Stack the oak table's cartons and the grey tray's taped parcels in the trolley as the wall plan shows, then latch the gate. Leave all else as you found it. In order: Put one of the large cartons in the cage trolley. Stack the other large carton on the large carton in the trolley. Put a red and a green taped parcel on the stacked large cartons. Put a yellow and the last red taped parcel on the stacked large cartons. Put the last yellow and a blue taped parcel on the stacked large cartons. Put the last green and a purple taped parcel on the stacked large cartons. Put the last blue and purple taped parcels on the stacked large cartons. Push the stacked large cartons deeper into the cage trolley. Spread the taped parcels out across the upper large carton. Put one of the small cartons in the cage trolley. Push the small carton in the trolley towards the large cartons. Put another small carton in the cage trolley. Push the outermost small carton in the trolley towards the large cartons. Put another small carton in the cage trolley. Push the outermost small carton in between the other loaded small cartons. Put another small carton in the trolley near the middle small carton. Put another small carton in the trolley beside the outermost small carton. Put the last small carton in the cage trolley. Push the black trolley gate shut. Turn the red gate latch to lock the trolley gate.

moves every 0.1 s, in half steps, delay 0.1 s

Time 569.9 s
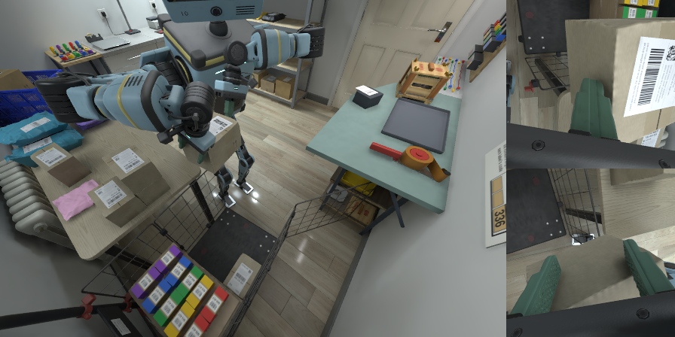C551 R449605349463591516424460551066e393556349 L477602389481588456435456439000e556558446

R503526510 L494522492
R505550509 L494544492
R503572510 L494564492
R503586510 L494580492
R503592510e511526490 L494584492495502503500
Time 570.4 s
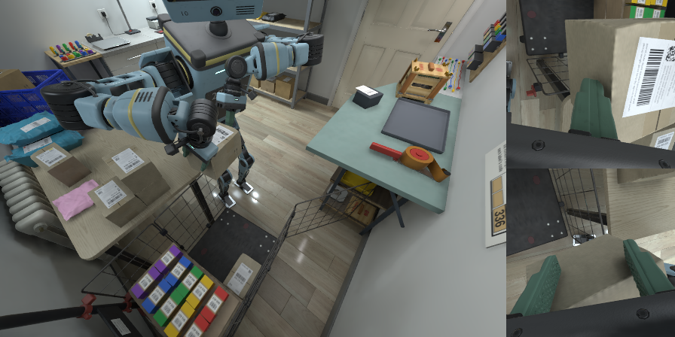C551 R449618350463591516424460551066e393560348 L477615389482588457435456438000e557563444

R503594510e515524490 L494588492
R501594511e518528491 L492588493e499534494
R502594513e520532490 L493588495e495552494
R504592512e522528491 L492584493
R504596512e529534490 L492590493
